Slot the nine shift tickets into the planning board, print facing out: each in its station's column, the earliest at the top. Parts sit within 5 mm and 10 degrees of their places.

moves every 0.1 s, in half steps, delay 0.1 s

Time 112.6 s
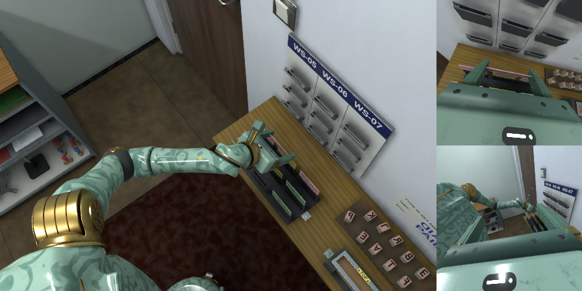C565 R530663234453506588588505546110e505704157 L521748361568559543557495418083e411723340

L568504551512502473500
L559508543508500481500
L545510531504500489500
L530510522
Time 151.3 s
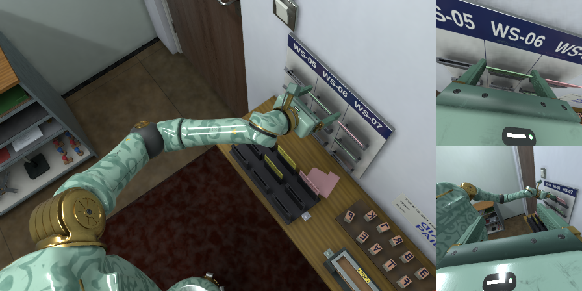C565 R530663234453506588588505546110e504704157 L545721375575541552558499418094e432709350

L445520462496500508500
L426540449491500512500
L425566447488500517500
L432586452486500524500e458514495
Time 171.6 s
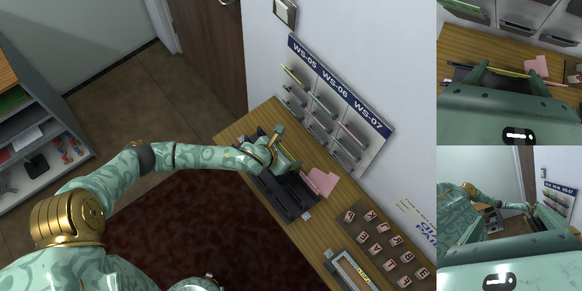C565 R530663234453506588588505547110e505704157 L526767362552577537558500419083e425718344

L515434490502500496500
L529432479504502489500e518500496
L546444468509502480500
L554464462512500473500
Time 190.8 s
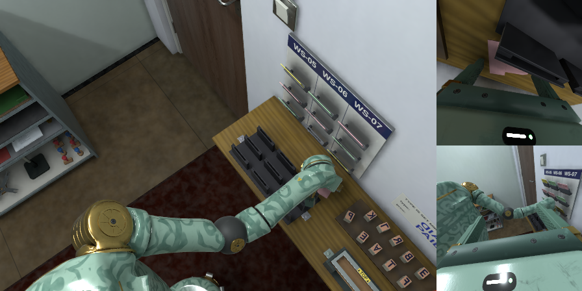C565 R530688234453506588588505546110e509723144 L553794347520595524424500565102e481737296

L500506500
L500508500
L500502500
hold
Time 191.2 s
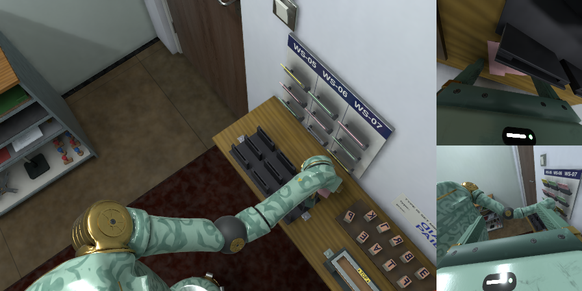C565 R530688234453506588588505546110e509723144 L553794347520595524424500564102e481737296

hold
hold
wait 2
L500502500500500500497
hold
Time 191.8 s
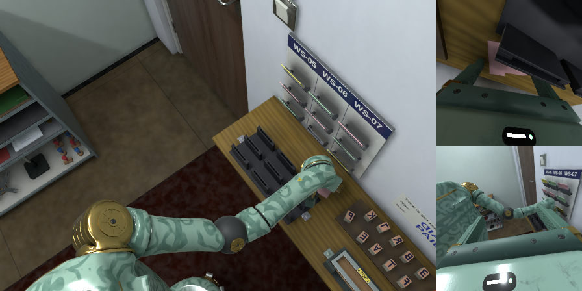C565 R530688234453506588588505546110e509723144 L553794347520595524424500564102e481737296

L500504500500500500497
hold
L498504501499500498497
hold
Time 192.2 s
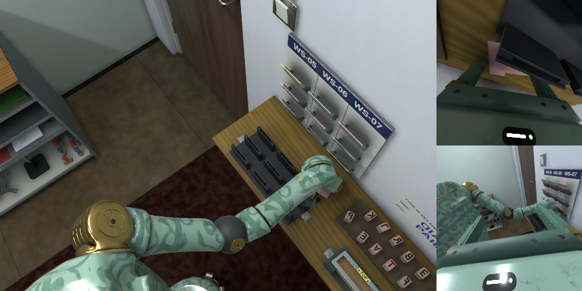C565 R530688234453506588588505546110e509723144 L553794347520595524424500564093e481737296

L500504500500500500497
hold
L500504500500500500497
hold
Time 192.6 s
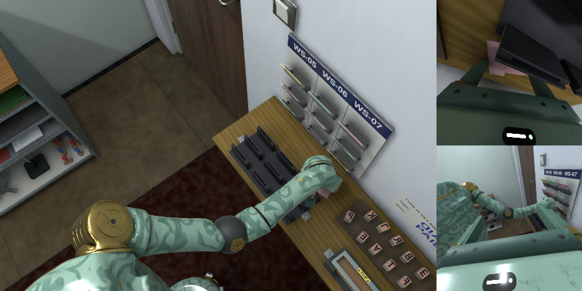C565 R530688234453506588588505546110e509723144 L553794347520595524423500564088e481737296

L500504500499500498497
hold
hold
L500504500
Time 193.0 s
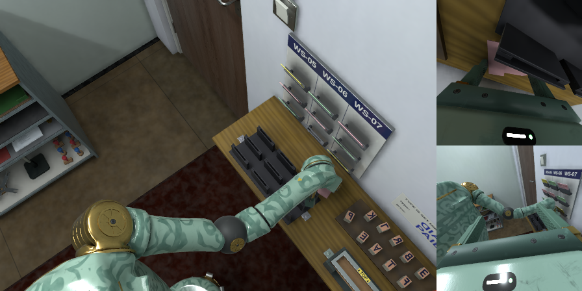C565 R530688234453506588588505546110e509723144 L553794348520595524423500564087e481737296

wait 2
L500500500
L500496500502502499500
L500490500505502496500
L499482498507504492500
L499474498510506490500
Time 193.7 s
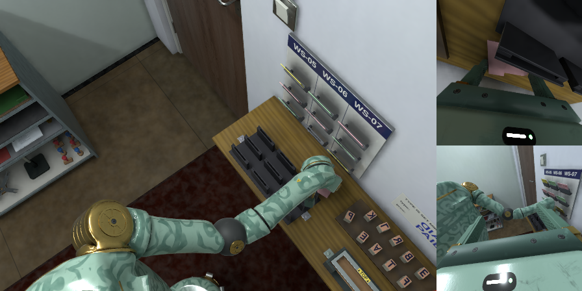C565 R530688234453506588588505546110e509723144 L553792347523594526425500566087e480739294

L500470500513508490500
L500466500511510491500
L499462498510512490500
L496462498510514490500
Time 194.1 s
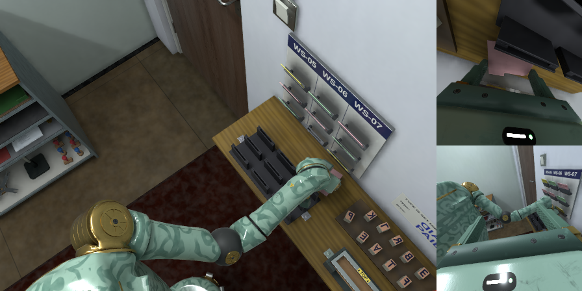C565 R530688234453506588588505546110e509723144 L553784347532590531429501571087e477742289

L495460497507516492500e487514490
L493460495505518496500e488512501
L491462495502522499500e494506502
L485466491498524504500e498500504
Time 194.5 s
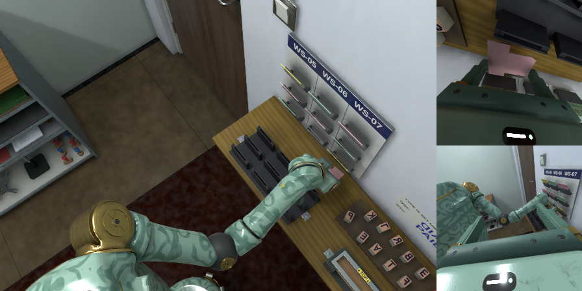C565 R530688234453506588588505546110e509723144 L551776346540587529440501580087e474745287

L482470486497526505500e501500507
L478474485495524507500e501498502
L476480486495522507500
L483486488497516505500
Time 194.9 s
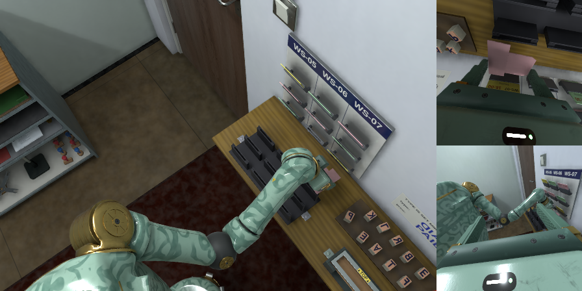C565 R530688234453506588588505546110e509723144 L547770343540589519455501589087e474745288

L491494492498510504500e501500502
L495500497
L497502500500502500500
hold
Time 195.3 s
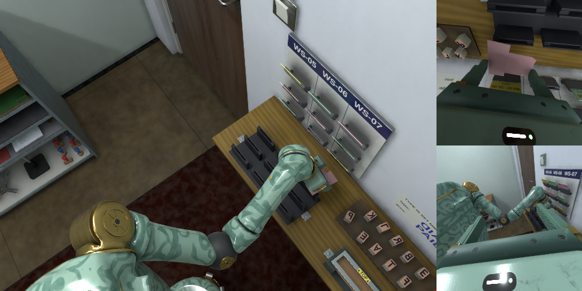C565 R530688234453506588588505546110e509723144 L546769343540590517459501591087e474745288

L500500500500500500500
L498502501
L493502501500508500500
L484500500501518502500
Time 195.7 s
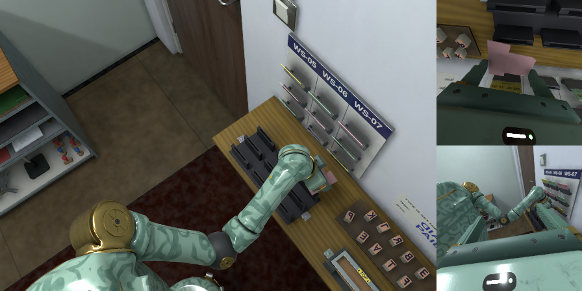C565 R530688234453506588588505546110e509723144 L545769343540590517460501591087e474745288

L476500501501528502500
L471502502501534504500
L470502504501536504500
L471500502501536504500
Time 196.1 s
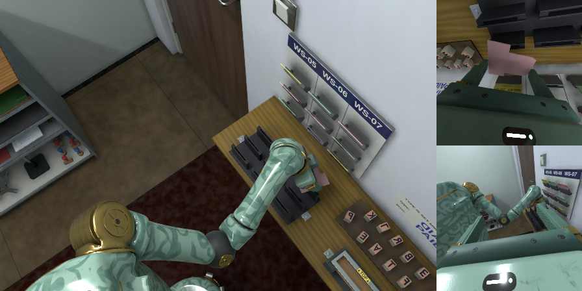C565 R530688234453506588588505546110e509723144 L540768343541591507483500599087e473746290

L468502502501534504500
L468502502500534503500
L468504502500536503500
L470504504501536504500
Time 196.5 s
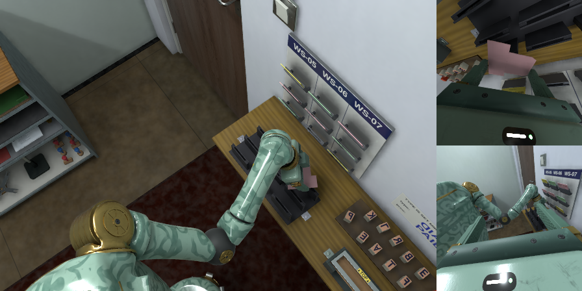C565 R530688234453506588588505546110e509723144 L533769343539592497509500600087e473746291

L470504504501536504500
L468504502501536504500
L468504502500534503500
L467506503500534503500
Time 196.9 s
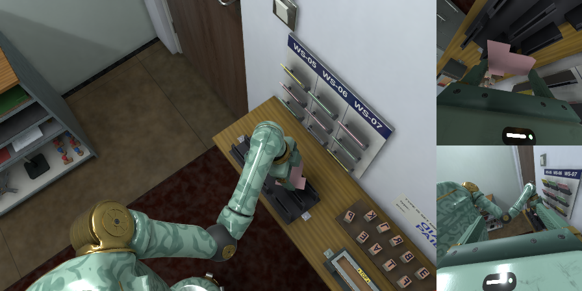C565 R530688234453506588588505546110e509723144 L528769344536593488532500595087e474745293

L467506503502536503500
L468506502502536503500
L467508503501534504500
L467510503501534504500
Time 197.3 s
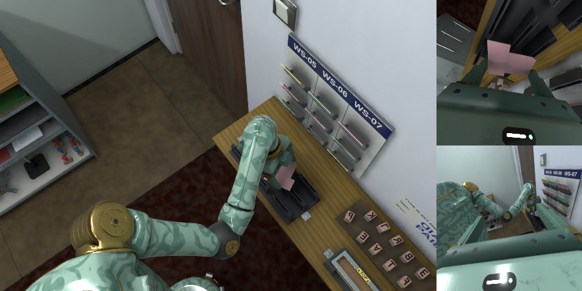C565 R530688234453506588588505546110e509723144 L520770345529594480558500582087e477742294

L467510503501534504500
L467512503501534504500
L466514502501534504500
L462516504502530503500
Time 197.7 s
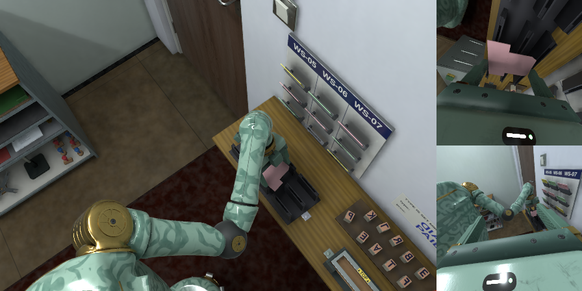C565 R530688234453506588588505546110e509723144 L513772345521594473577501564087e481737293

L468520505501520502500
L475520504501512502500
L484520502
L491516502e499500498
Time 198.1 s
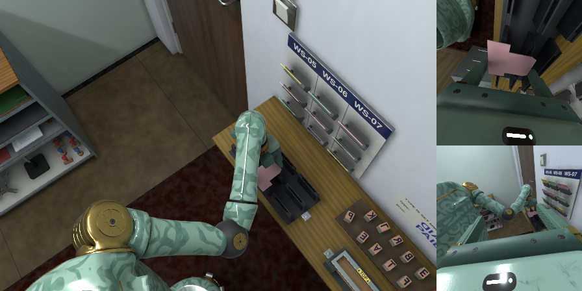C565 R530688234453506588588505546110e509723144 L508775346517594472583502556087e481737294

L496510501500500500500
hold
L500504500
hold
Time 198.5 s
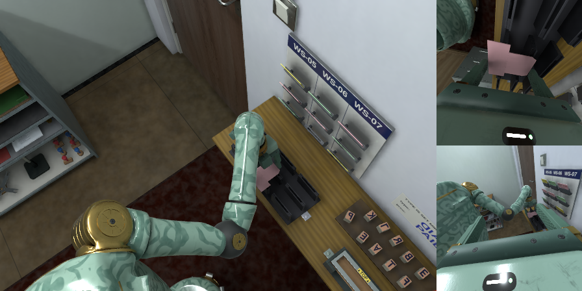C565 R530688234453506588588505546110e509723144 L507777346517594472583502555087e481737294

hold
L499506498500502500500
L499510496503502500515
hold
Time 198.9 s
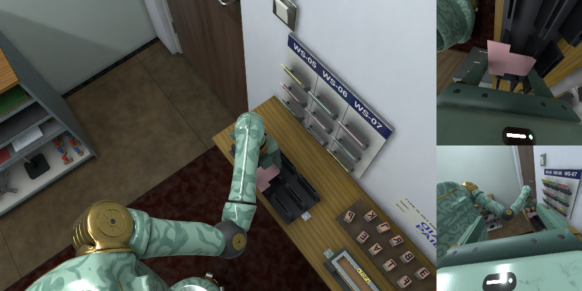C565 R530688234453506588588505546110e509723144 L507778346516595472584502555103e480739293

L499504498
hold
hold
L500490500504502499500e512486493
L498480501509504498500e514484486
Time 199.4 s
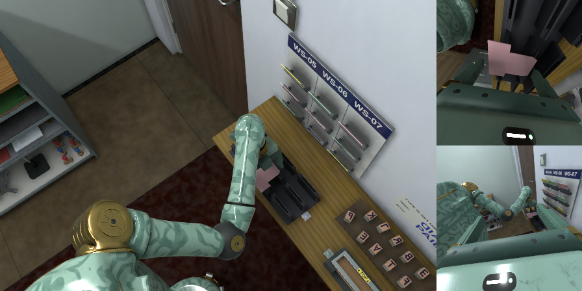C565 R530688234453506588588505546110e509723144 L507778346516595473584501555102e480738292

L497476502520508497500e501500476
L492478503531510494500
L490482500535512493500
L489486499536512494500
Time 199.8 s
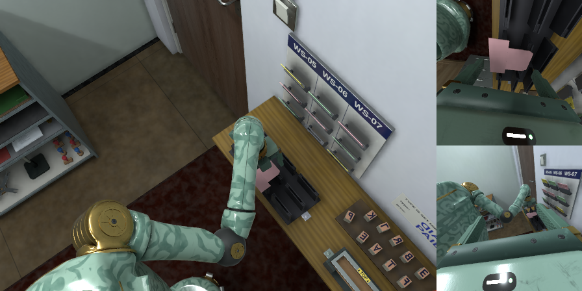C565 R530688234453506588588505546110e509723144 L506773346519598488587489549102e476743286

L488492497536514494500e433556479
L486496498537514491500e420560489
L486498498537514491500e407562502
L486500496535512493500e402556511
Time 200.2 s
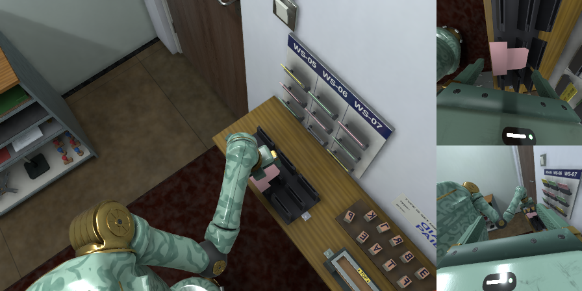C565 R530688234453506588588505546110e509723144 L503771346524596513590473535102e459755284

L486502496535512493500
L486502496535514493500
L486502496535514493500
L486502496534512491500
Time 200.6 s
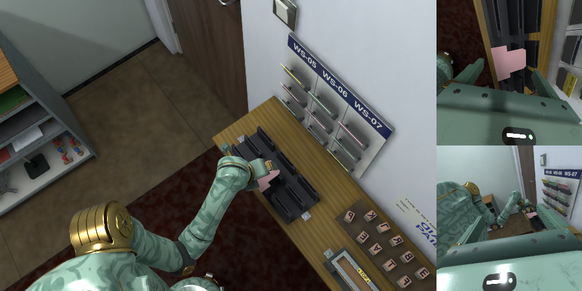C565 R530688234453506588588505546110e509723144 L501770345529590532591463521102e443763287

L488504497534512491500
L488504497535512493500
L488504497535512493500
L489506496537512491500
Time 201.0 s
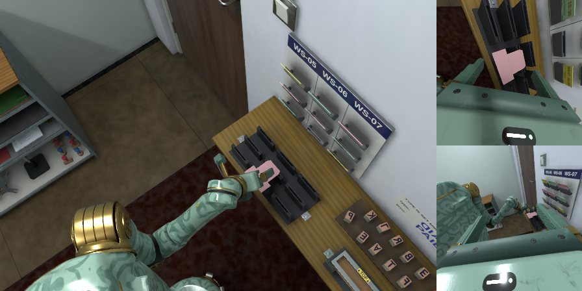C565 R530688234453506588588505546110e509723144 L498770345538577551589455502102e421766292

L489506496535514493500
L488506494535514493500
L489508493535512493500
L491508495535512493500
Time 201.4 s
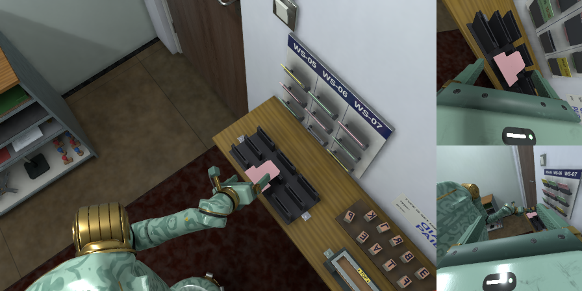C565 R530688234453506588588505546110e509723144 L496771344547560565586452482102e402763300

L491508495535512493500
L492508493537512491500
L493510495537512491500
L493510495535514493500e471480531
